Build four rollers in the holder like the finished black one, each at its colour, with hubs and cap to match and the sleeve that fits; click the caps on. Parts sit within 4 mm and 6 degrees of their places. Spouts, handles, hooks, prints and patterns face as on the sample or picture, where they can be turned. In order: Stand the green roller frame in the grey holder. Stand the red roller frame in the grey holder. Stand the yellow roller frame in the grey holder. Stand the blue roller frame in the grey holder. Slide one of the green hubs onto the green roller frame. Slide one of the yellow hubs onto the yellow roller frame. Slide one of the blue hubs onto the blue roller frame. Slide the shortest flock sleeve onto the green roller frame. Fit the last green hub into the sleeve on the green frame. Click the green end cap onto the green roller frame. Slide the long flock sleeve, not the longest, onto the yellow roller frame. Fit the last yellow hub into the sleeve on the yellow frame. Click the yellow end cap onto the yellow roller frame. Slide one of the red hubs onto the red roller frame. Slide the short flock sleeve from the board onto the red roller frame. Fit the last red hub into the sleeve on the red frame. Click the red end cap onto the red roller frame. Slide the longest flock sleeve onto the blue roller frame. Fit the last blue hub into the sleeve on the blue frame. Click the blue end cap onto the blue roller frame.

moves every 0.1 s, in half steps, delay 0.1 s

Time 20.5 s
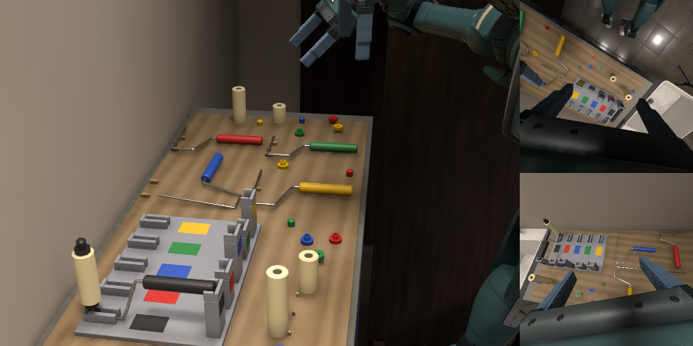C529 R514610578430571492488500599110e581609641 L534588522500600501512501401110e576548462

B523470491
B521472492
B517478493
B512485495
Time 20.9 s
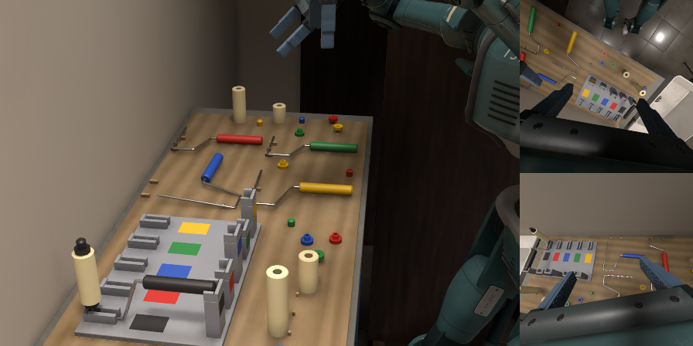C529 R504610593429571494491500600110e573609654 L522588537500600501509501400110e563548475

hold
hold
hold
hold
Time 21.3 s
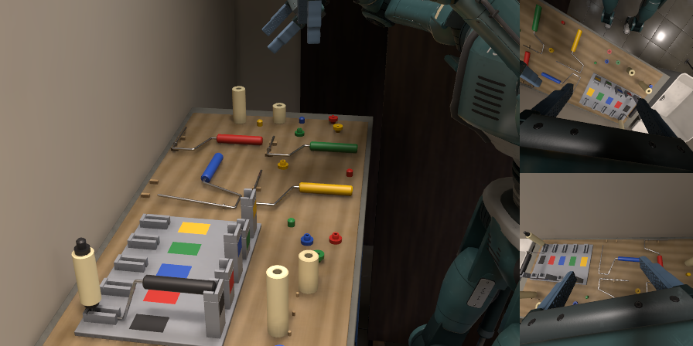C529 R501610598429571494492500600110e571609658 L519588541500600501508501400110e559548480

hold
hold
hold
hold
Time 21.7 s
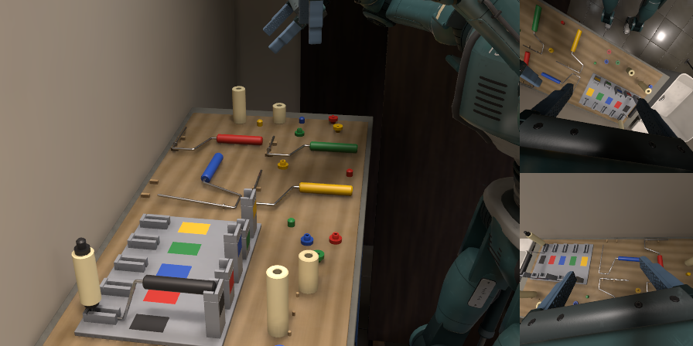C529 R502610598429571494492500600110e571609658 L519588541500600501508501400110e560548479

hold
hold
hold
hold
